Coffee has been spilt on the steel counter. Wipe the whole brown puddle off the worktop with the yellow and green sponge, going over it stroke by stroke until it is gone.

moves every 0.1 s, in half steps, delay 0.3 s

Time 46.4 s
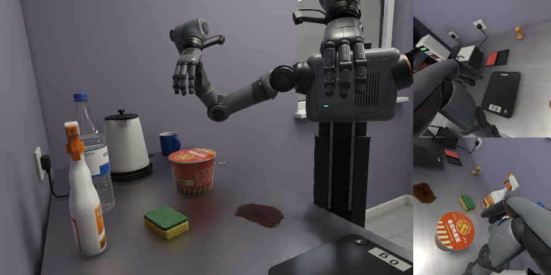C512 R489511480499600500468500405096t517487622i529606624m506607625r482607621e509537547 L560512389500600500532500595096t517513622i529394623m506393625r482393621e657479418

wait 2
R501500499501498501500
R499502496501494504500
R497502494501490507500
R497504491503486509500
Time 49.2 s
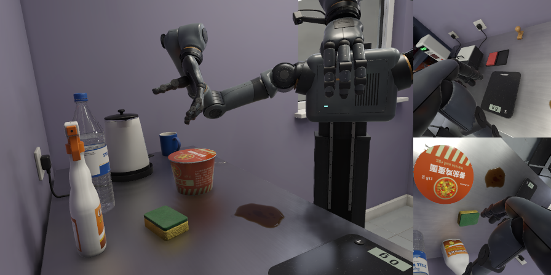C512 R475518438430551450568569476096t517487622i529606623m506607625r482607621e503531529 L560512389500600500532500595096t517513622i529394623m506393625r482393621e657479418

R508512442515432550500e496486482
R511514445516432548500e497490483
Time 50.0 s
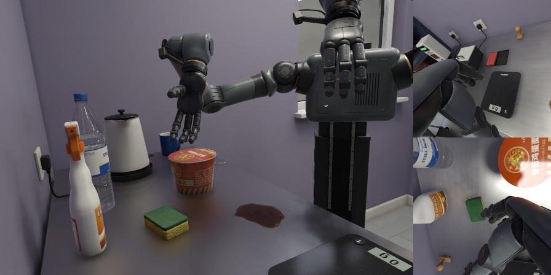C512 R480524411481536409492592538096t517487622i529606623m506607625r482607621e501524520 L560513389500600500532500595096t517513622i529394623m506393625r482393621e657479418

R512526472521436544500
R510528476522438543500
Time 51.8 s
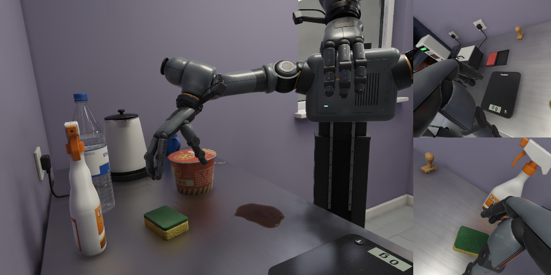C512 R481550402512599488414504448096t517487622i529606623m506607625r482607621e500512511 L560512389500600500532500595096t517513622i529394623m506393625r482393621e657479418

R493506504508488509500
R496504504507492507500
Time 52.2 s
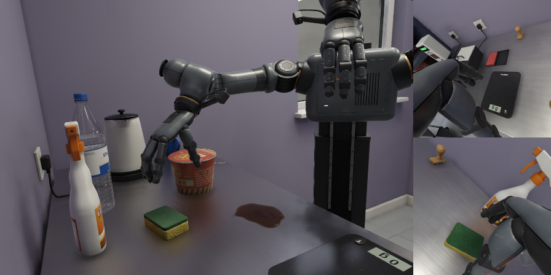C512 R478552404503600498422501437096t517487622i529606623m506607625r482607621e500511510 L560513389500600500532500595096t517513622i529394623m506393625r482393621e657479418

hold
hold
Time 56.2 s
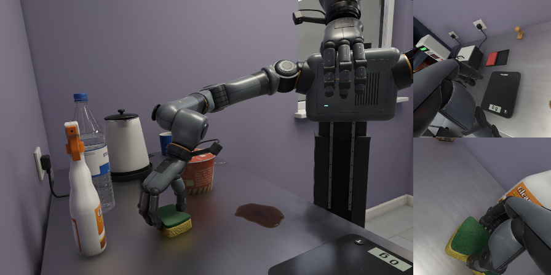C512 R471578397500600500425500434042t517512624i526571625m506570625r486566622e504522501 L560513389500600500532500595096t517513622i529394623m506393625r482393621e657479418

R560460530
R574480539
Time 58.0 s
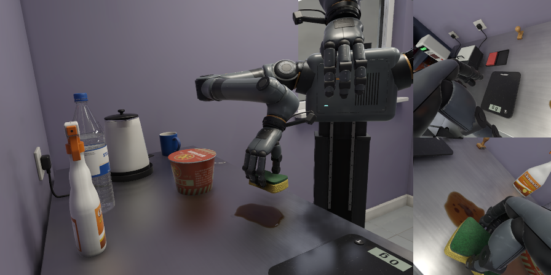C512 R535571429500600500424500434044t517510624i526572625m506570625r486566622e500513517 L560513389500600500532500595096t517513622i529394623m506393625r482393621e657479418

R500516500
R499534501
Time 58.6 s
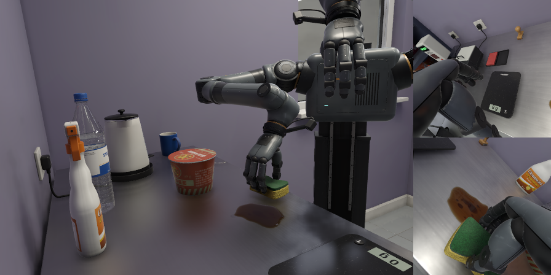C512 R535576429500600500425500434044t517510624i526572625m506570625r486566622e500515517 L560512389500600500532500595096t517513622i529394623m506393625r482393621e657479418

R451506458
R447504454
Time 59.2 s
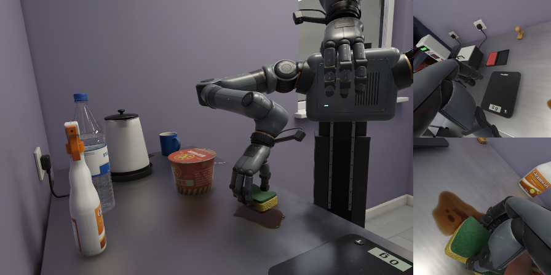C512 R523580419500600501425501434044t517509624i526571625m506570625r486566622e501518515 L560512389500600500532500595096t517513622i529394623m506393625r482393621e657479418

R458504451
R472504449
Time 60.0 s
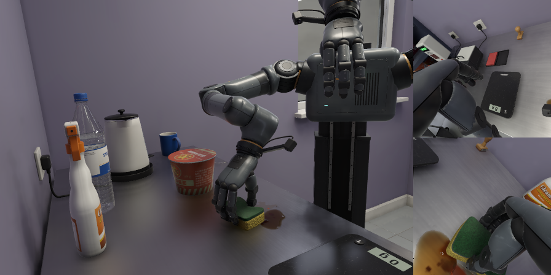C512 R515580399500600500424501434044t516510624i526571625m506570625r486566622e504522501 L560513389500600500532500595096t517513622i529394623m506393625r482393621e657479418

R555504547
R553504546
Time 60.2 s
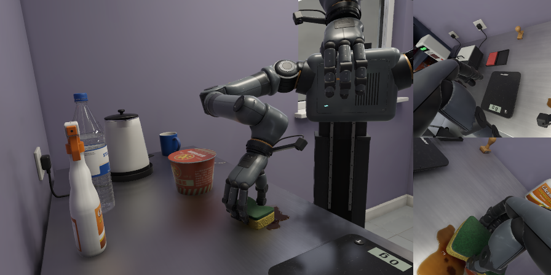C512 R521580401500600500425500434044t516510624i526571625m506570625r486566622e504524501 L560513389500600500532500595096t517513622i529394623m506393625r482393621e657479418

R555502542
R556502532
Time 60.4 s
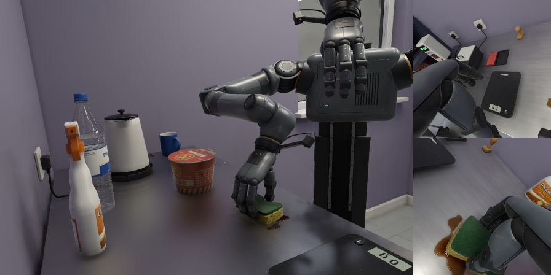C512 R526580406500600500425499434044t516510624i526572625m506570625r486566622e504524502 L560512389500600500532500595096t517513622i529394623m506393625r482393621e657479418

R555504502
R548504472
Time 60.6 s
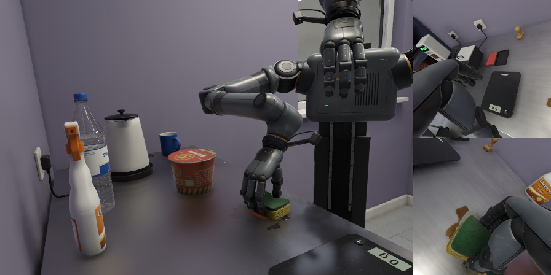C512 R532580411500600499424499434044t516510624i526572625m506570625r486566622e504523504 L560512389500600500532500595096t517513622i529394623m506393625r482393621e657479418

R525504456
R498502449
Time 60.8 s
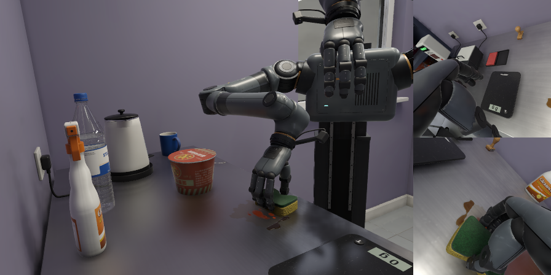C512 R538580413500600499424499434044t516510624i526572625m506570625r486566622e504524504 L560512389500600500532500595096t517513622i529394623m506393625r482393621e657479418

R472504449
R455504451e507506487
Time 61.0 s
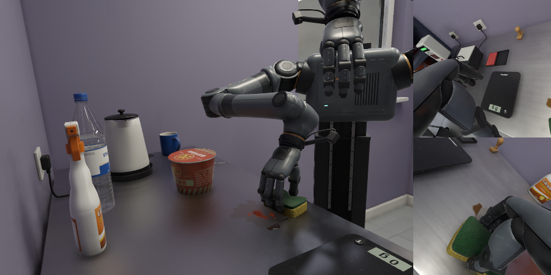C512 R542580409500600500424500434044t516510624i526572625m506570625r486566622e506526499 L560512389500600500532500595096t517513622i529394623m506393625r482393621e657479418

R447502454
R445504455
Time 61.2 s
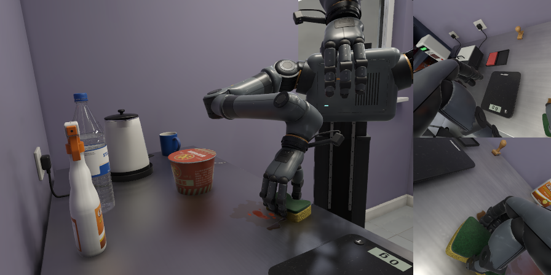C512 R541580404500600500425500434044t516510624i526571625m506570625r486566622e507527495 L561512389500600500532500595096t517513622i529394623m506393625r482393621e657479418

R447504454
R450500457
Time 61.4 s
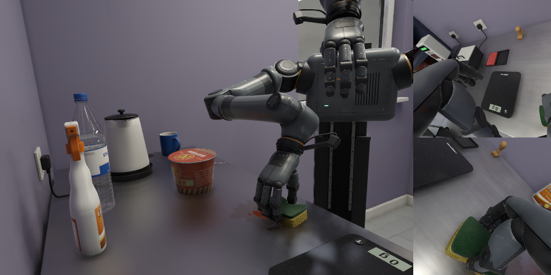C512 R536580399500600501425501434044t516510624i526571625m506570625r486566622e508527493 L560512389500600500532500595096t517513622i529394623m506393625r482393621e657479418

R458486468
R466468483
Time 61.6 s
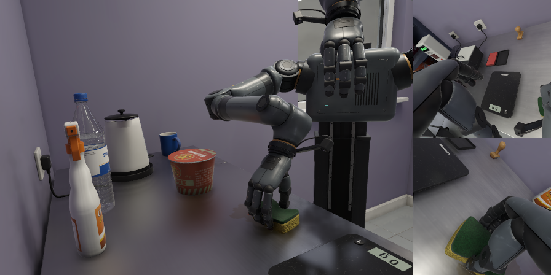C512 R530580394500600501425501434044t517509624i526571625m506570625r486566622e509527492 L560512389500600500532500595096t517513622i529394623m506393625r482393621e657479418

R469446497
R463436505
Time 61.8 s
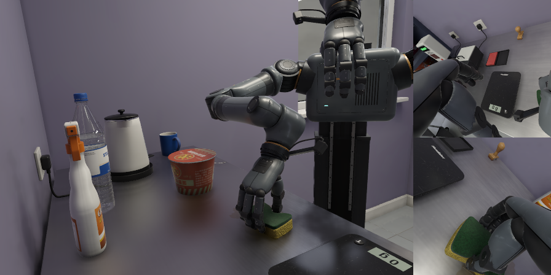C512 R525579389500600501425501434044t517510624i526571625m506570625r486566622e509526490 L560512389500600500532500595096t517513622i529394623m506393625r482393621e657479418

R445448509
R421472513
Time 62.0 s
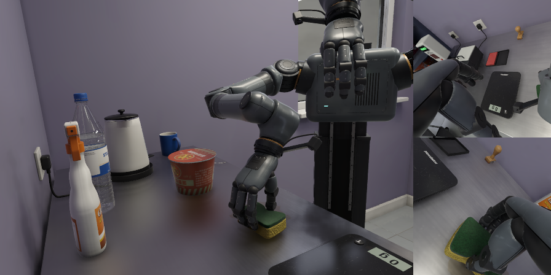C512 R521575388500600501425501434044t517510624i526571625m506570625r486566622e509525489 L560513389500600500532500595096t517513622i529394623m506393625r482393621e657479418

R404490516e484492535
R395498516e487496532
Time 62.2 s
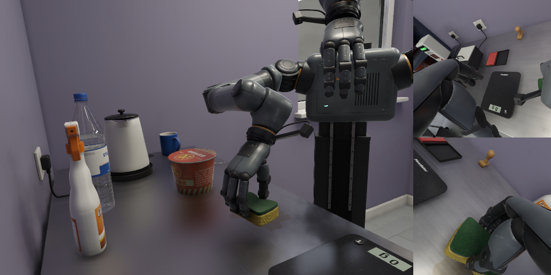C512 R517568389500600500425500434044t517510624i526571625m506570625r486566622e508522491 L560512389500600500532500595096t517513622i529394623m506393625r482393621e657479418

R392500516e490496527
R397500517499500501500
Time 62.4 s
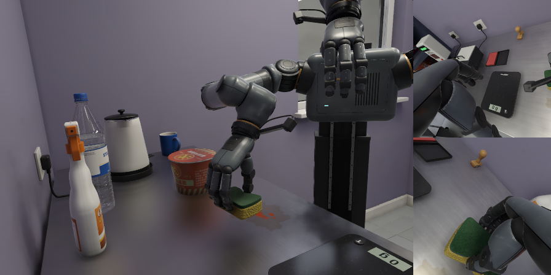C512 R507566391500600500425500434044t517510624i526571625m506570625r486566622e506519494 L560512389500600500532500595096t517513622i529394623m506393625r482393621e657479418

R405504517
R416512514
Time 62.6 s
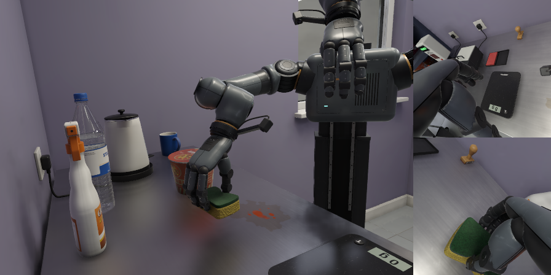C512 R495566392501600500425501434044t517510624i526571625m506570625r486566622e504519498 L560513389500600500532500595096t517513622i529394623m506393625r482393621e657479418

R435516510
R457516508
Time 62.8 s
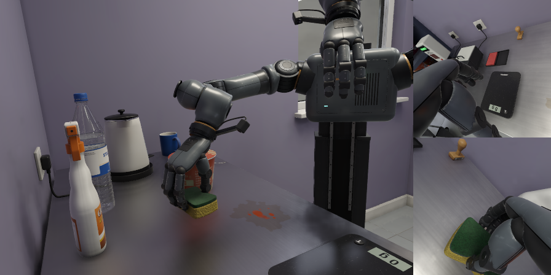C512 R484566394500600500425500434044t517510624i526571625m506570625r486566622e503518500 L560512389500600500532500595096t517513622i529394623m506393625r482393621e657479418

R480510505
hold
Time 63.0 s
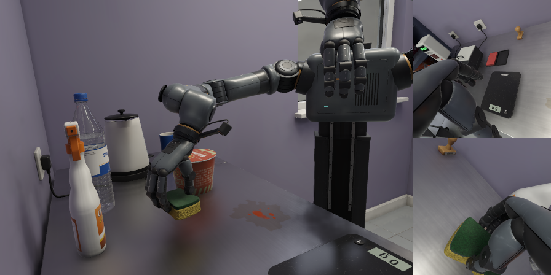C512 R475568396500600500425500434044t517510624i526571625m506570625r486566622e503518501 L560512389500600500532500595096t517513622i529394623m506393625r482393621e657479418

hold
hold
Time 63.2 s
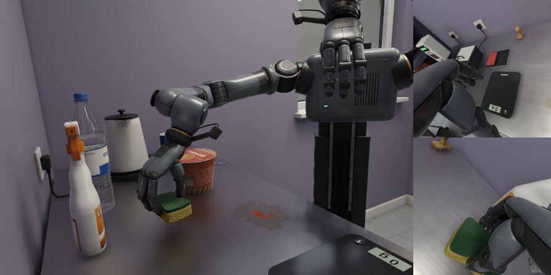C512 R471570396500600500425500434044t517510624i526571625m506570625r486566622e503519502 L560513389500600500532500595096t517513622i529394623m506393625r482393621e657479418

R500512500
R500526500
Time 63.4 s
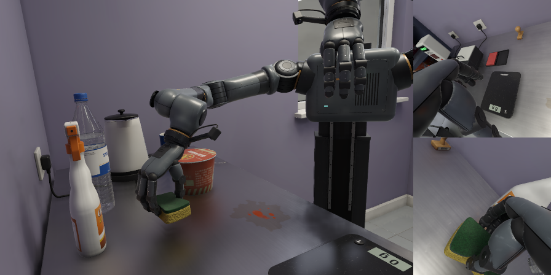C512 R471570397500600500425500434044t517510624i526571625m506570625r486566622e503519502 L560513389500600500532500595096t517513622i529394623m506393625r482393621e657479418

R500532500
R500530500
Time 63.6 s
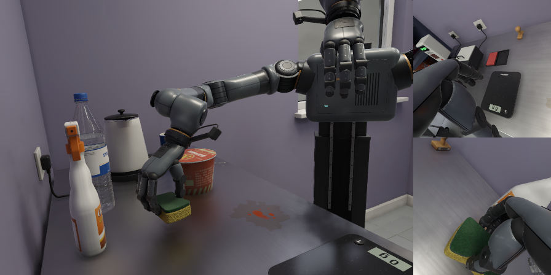C512 R471570396500600500425500434044t517510624i526571625m506570625r486566622e503519502 L560512389500600500532500595096t517513622i529394623m506393625r482393621e657479418

R501526499
R503522500
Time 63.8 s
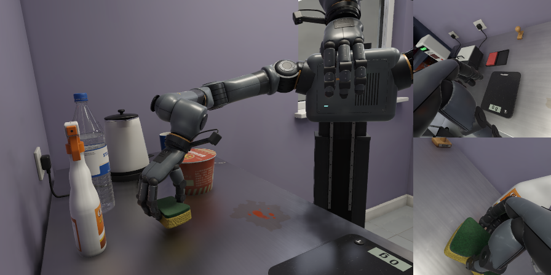C512 R471573396500600500425500434044t517510624i526571625m506570625r486566622e503520502 L560513389500600500532500595096t517513622i529394623m506393625r482393621e657479418

R501512501
hold
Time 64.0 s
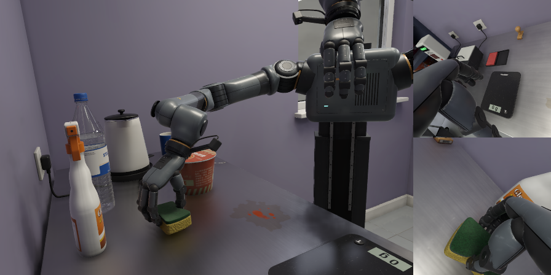C512 R471577396500600500425500434044t517510624i526571625m506570625r486566622e504521501 L560513389500600500532500595096t517513622i529394623m506393625r482393621e657479418

R499502501
hold
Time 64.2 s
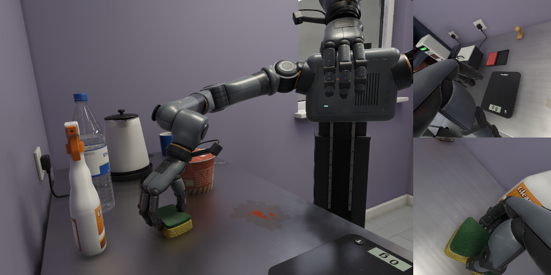C512 R471579396500600500425500434044t517510624i526571625m506570625r486566622e504522501 L560513389500600500532500595096t517513622i529394623m506393625r482393621e657479418

R500502500r500498499
Rt500504500i500503500m500504500r500504500
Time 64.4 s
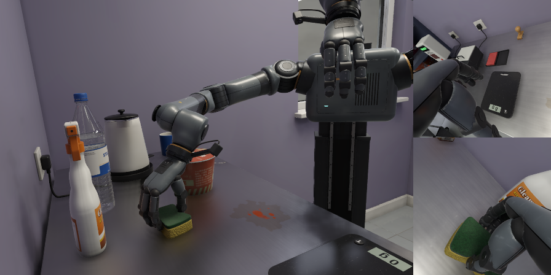C512 R471579396500600500425500434044t517510624i526571625m506570625r486566622e504522501 L560512389500600500532500595096t517513622i529394623m506393625r482393621e657479418

Rt500498499i501512500m500513500r499514500
Rt500494500i502517500m500516500r498519500
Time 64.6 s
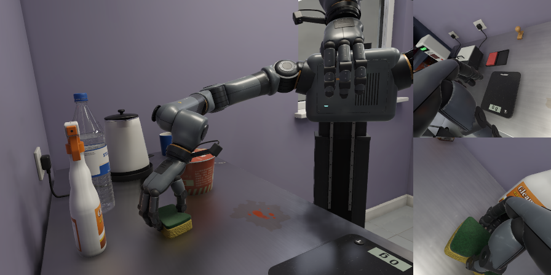C512 R471579396500600500425500434044t517510624i526571625m506570625r486566622e504522501 L560513389500600500532500595096t517513622i529394623m506393625r482393621e657479418

Rt500494499i501515499m500517499r499516499
Rr499516498
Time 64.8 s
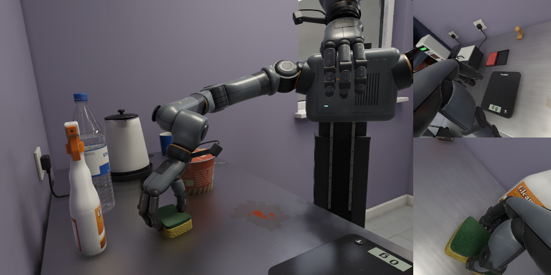C512 R471579396500600500425500434047t517509624i526574625m506572625r485569622e504522501 L560512389500600500532500595096t517513622i529394623m506393625r482393621e657479418

Rt500497500m500505500r499508499
Rt500499500m500501500r500503500
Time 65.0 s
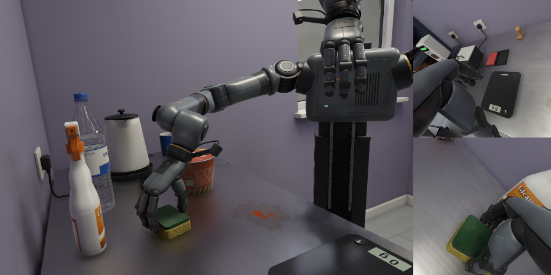C512 R471579396500600500425500434062t517505624i527585625m506583625r484581622e504522501 L560512389500600500532500595096t517513622i529394623m506393625r482393621e657479418

R500496500t500499500i500501500m500501500r500501500
R500480500t500498500i500502501m500502500r500502500
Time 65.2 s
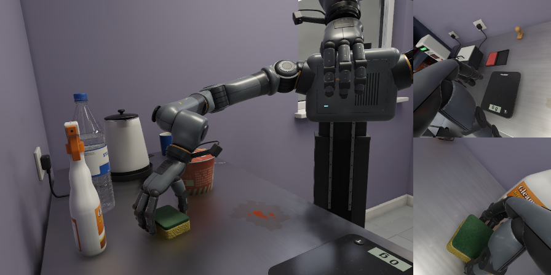C512 R471579396500600500425500434071t517503623i528590624m506591624r484590621e504522501 L560513389500600500532500595096t517513622i529394623m506393625r482393621e657479418

R500460500t500498500r500502500
R503446503t500495500i500505500m500505500r500505500
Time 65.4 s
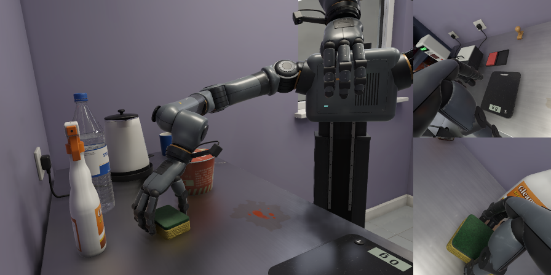C512 R471579396500600500425500434073t517502623i528591624m506591625r483591621e504522501 L560513389500600500532500595096t517513622i529394623m506393625r482393621e657479418

R507440504t500498500i500502500m500503500r500502500
R513434510t500493500i501507500m500507500r499507500
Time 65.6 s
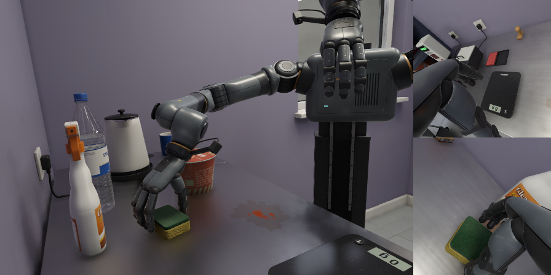C512 R471576396500600500425500434075t517501623i528592625m506592625r483593621e504522501 L560513389500600500532500595096t517513622i529394623m506393625r482393621e657479418

R520432514t500498500i500502500m500503500r500502500
R524428519t500494500i501506500m500507500r499507500
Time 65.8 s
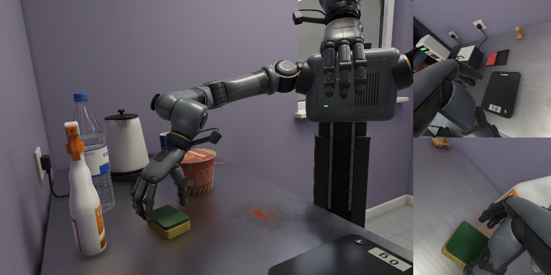C512 R472570397500600500425500434079t517498623i528595625m506594625r483595621e503519502 L560513389500600500532500595096t517513622i529394623m506393625r482393621e657479418

R527430522t500498500i500502500m500503500r500503500
R522442520t501493498i501507498m500508499r499506500
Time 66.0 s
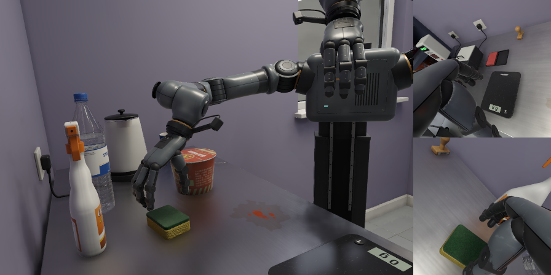C512 R473563398500600500425500434086t516495624i528598625m506598625r483598621e502516503 L560513389500600500532500595096t517513622i529394623m506393625r482393621e657479418

R517462514m500506500r499505500e497490511
R508482506e500500500
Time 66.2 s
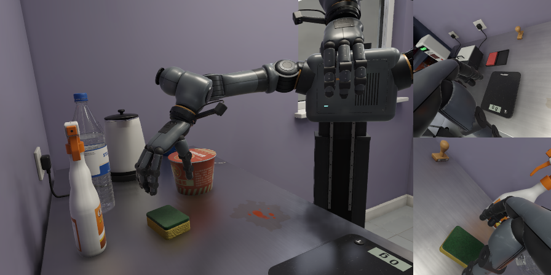C512 R476555400500600499425499434091t516493623i529601625m506601625r483600621e501513506 L560513389500600500532500595096t517513622i529394623m506393625r482393621e657479418

hold
R499500499t500499500r500501500
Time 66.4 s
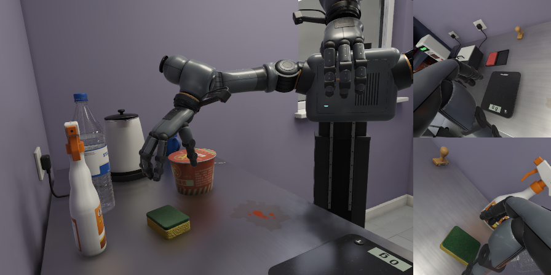C512 R478549403500600500425499434096t517490623i529601625m506604624r482603621e501510508 L560512389500600500532500595096t517513622i529394623m506393625r482393621e657479418

hold
hold
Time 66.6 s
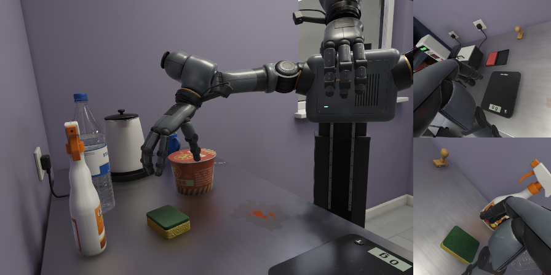C512 R479548403500600500425500434096t517488622i529602625m506607625r482606621e501510509 L560512389500600500532500595096t517513622i529394623m506393625r482393621e657479418

hold
hold
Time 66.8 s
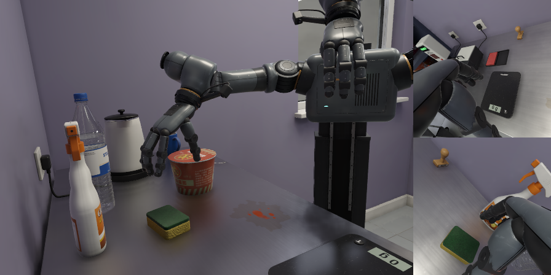C512 R479548403500600500425500434096t517487622i529602625m506607625r482607621e501510509 L560513389500600500532500595096t517513622i529394623m506393625r482393621e657479418

hold
hold
